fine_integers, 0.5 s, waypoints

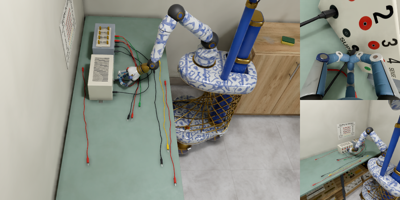R 608 222 41, 82 8 -57, 37 -84 41, 0, tips 0 -9 133, 5 3 130, -7 6 134. Base. Camera 438 1528 1397, -2 -65 -76, -100 -6 7
60809,22218,4121,24993,7987,13392,45,0,-887,13344,544,290,13040,-714,648,13412,0,0,0

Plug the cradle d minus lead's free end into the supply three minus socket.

62520,22390,4269,24586,7911,14022,588,0,710,12043,-959,-511,11642,1380,-755,11313,10,-32,1
